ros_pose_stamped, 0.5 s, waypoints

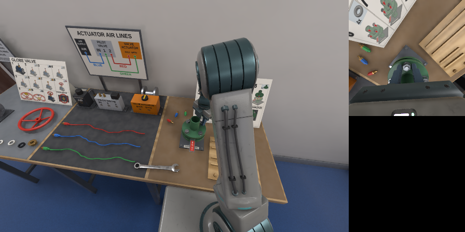R 515 89 132, 0 0 -100, -71 -70 0, 27. Base. Camera 1 162 741, 65 10 -75, 14 -99 0
pose: {position: {x: 0.5149, y: 0.0895, z: 0.1322}, orientation: {x: -0.923, y: 0.384, z: -0.001, w: 0.001}}
gripper: {position: 0.0266}
base: {forward: 0.0000, left: 0.0000, turn_left: 0.000}

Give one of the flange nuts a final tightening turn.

pose: {position: {x: 0.5149, y: 0.0896, z: 0.1301}, orientation: {x: -0.924, y: 0.383, z: -0.001, w: 0.002}}
